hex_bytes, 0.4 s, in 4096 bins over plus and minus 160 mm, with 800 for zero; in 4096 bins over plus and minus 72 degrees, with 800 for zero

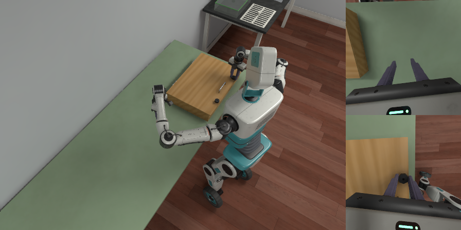R 482 1507 1438, 0 100 0, 71 0 -70, 34. L -79 1409 996, 0 100 0, -44 0 -90, 52. Base. Camera 1621, 0 81 58, 100 0 0

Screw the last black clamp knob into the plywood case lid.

8058098027FD7FEA0DCFB80080080080080080097A800800800
